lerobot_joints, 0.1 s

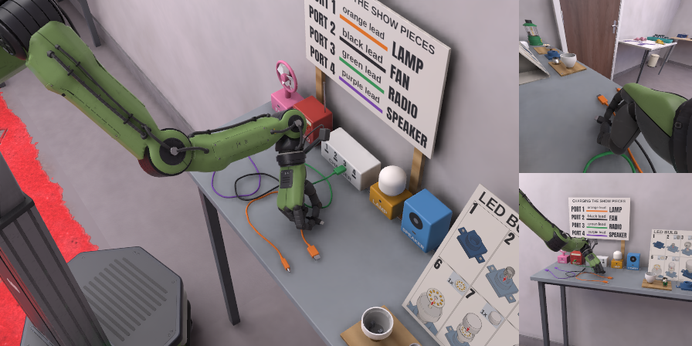R joints 8 40 66 -102 158, 318 -612 12, 11 -46 -88, -97 -26 2, 2, tips 18 34 106, 19 57 108, 7 44 64, -10 42 56. Torso joints 818. Base. Camera -347 -1154 1127, 47 49 -74, 66 -75 -8
{"j1.pos": 8.0, "j2.pos": 40.4, "j3.pos": 65.9, "j4.pos": -101.9, "j5.pos": 158.3, "grip.pos": 2, "thumb_x.pos": 18.1, "thumb_y.pos": 33.8, "thumb_z.pos": 106.3, "index_x.pos": 19.0, "index_y.pos": 57.4, "index_z.pos": 108.1, "middle_x.pos": 6.5, "middle_y.pos": 44.4, "middle_z.pos": 63.8, "ring_x.pos": -10.1, "ring_y.pos": 42.4, "ring_z.pos": 56.3, "t1.pos": 817.6, "forward.pos": 0.0, "left.pos": 0.0, "turn_left.pos": 0.0}

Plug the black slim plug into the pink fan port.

{"j1.pos": 8.9, "j2.pos": 39.4, "j3.pos": 62.7, "j4.pos": -98.9, "j5.pos": 158.4, "grip.pos": 0, "thumb_x.pos": 19.0, "thumb_y.pos": 38.0, "thumb_z.pos": 104.8, "index_x.pos": 19.6, "index_y.pos": 52.9, "index_z.pos": 105.8, "middle_x.pos": 6.5, "middle_y.pos": 44.6, "middle_z.pos": 64.4, "ring_x.pos": -10.1, "ring_y.pos": 42.4, "ring_z.pos": 56.2, "t1.pos": 817.6, "forward.pos": 0.0, "left.pos": 0.0, "turn_left.pos": 0.0}
